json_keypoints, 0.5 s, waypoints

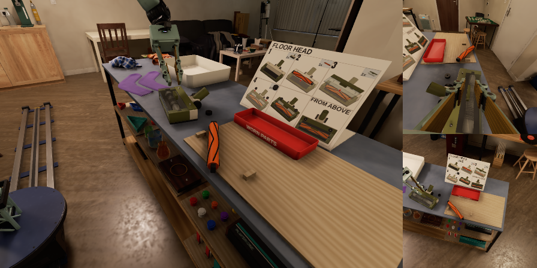R 838 -241 133, -19 -73 -65, -97 25 0, 30. Base. Camera 486 -966 391, 47 68 -56, 83 -56 1
{"arm": {"points": [861.2, -153.0, 210.9, 862.6, -247.4, 132.7, 814.1, -234.9, 132.7]}, "base": [0.0, 0.0, 0.000]}

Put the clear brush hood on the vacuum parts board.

{"arm": {"points": [858.4, -162.5, 162.3, 859.7, -256.9, 84.0, 811.3, -244.3, 84.1]}}
